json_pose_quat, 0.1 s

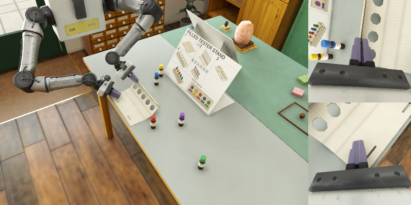R 568 0 25, 63 63 -46, 71 -71 0, 0. L 570 115 87, 71 44 -55, 1 -79 -61, 2. Base. Camera 1515 -335 986, -60 36 -72, 50 86 1
{"right": {"position": [0.568, 0.000, 0.025], "rotation": [0.197, -0.790, -0.328, -0.480], "gripper": 0.000}, "left": {"position": [0.570, 0.115, 0.087], "rotation": [0.298, -0.873, 0.118, -0.366], "gripper": 0.002}, "base": [0.000, 0.000, 0.000]}

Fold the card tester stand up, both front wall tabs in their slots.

{"right": {"position": [0.564, -0.001, 0.011], "rotation": [0.193, -0.798, -0.328, -0.468]}, "left": {"position": [0.568, 0.113, 0.101], "rotation": [0.220, -0.898, 0.081, -0.373], "gripper": 0.042}}
